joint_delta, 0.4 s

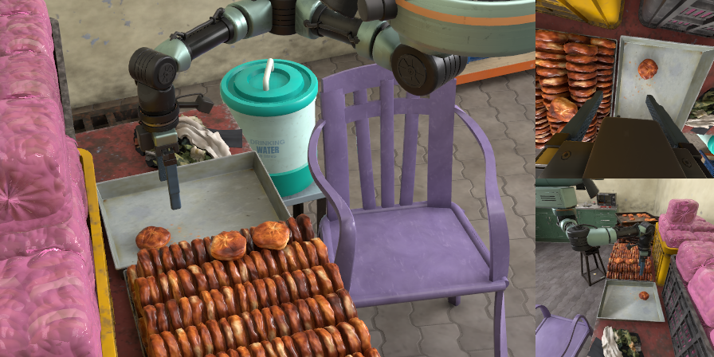R joints 63 93 -90 94 93 -90 32, 494 -120 936, -1 0 -100, 0 -100 0, 80. Torso joints 545. Camera 691 1155 1886, -23 -77 -59, -95 31 -4

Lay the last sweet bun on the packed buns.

R485446446353452558370500
